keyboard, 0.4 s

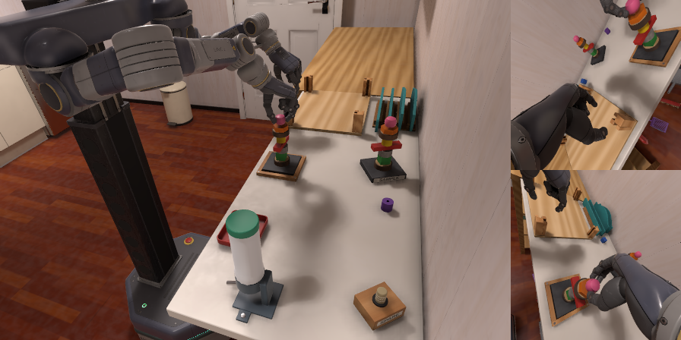R 36 435 848, 0 100 -1, 92 1 39, 22, tips 14 28 124, 24 66 125, 6 65 125, -10 42 56, -22 41 51. L 83 456 1104, 15 98 15, -69 0 72, 30, tips 15 -16 125, 15 -78 126, 6 -43 74, -10 -40 66, -22 -39 59. Base. Camera 609, -5 59 81, 100 8 0

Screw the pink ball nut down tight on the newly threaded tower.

R> d1 e44 x16 thumb 0 7 -2 index 0 -4 -1 middle 0 -3 -1
